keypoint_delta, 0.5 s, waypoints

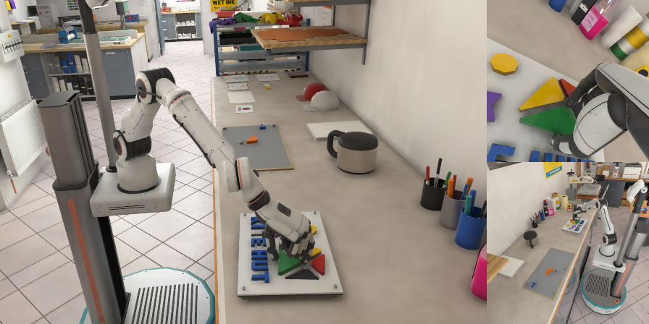R 103 717 879, 0 100 0, 97 0 -25, 38, tips 22 26 177, 22 105 178, 9 64 89, -14 61 79, -31 59 72. Base. Camera 764, -2 43 90, 100 4 0

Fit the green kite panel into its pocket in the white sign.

R500493500495499501505499499t500496500i500503500m500500500r499500500l501500500 B500500500
